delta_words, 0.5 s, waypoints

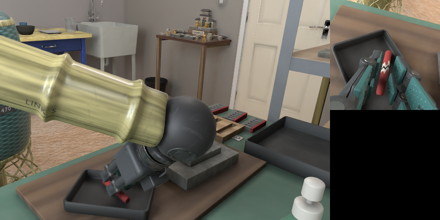R -74 326 475, -46 72 52, 75 0 66, 22. Camera 387, 2 36 93, 100 -5 0

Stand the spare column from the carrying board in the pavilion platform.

R right 19 up 43 away 43 tipnear 6 tipright 6 open 14
